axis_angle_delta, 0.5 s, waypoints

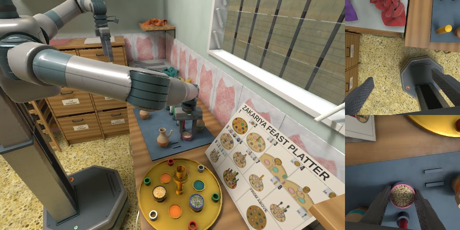R 614 -398 31, 0 1 -100, -90 43 0, 51. L 415 196 325, 0 0 -100, 0 -100 0, 128. Base. Camera 204 -938 633, 42 70 -57, 86 -51 0

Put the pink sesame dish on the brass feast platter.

right position: -0.7 -0.9 2.6; rotation: -0.59 0.53 0.61 0.4; gripper: 4.1
left position: 0.0 0.0 0.0
base: 0.0 0.0 0.0
